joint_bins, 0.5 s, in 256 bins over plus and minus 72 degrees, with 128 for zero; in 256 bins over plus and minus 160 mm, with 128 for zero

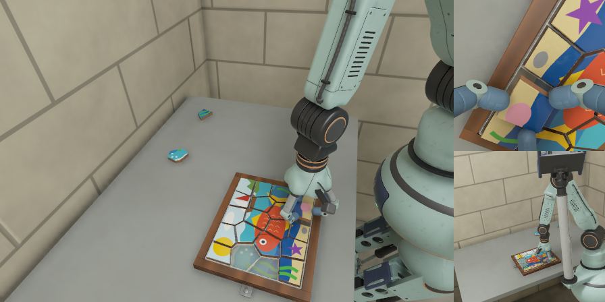R joints -34 20 139 -19 14 51, 244 178 40, 1 0 -100, 100 2 1, 41, tips 0 -28 132, 26 13 132, -25 12 133. Torso joints 276. Base. Camera 238 625 580, 29 -71 -64, -94 -34 -5

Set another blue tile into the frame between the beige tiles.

128 129 128 127 127 129 47 128 128 128 128 128 128 128 128 128 128 128 128 128
